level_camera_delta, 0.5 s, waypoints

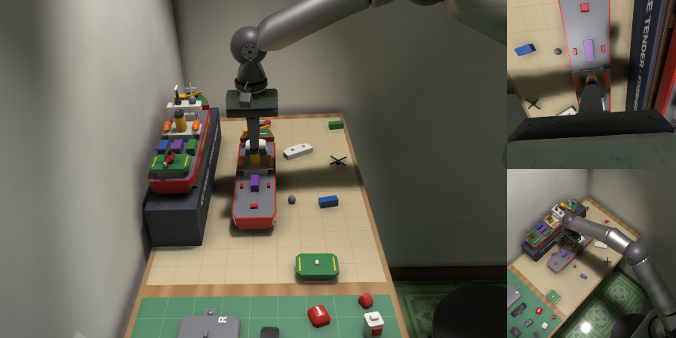R -27 516 894, -1 100 0, -100 -1 4, 0. Camera 649, -3 55 83, 100 6 0

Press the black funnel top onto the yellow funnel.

R500496500500499499531
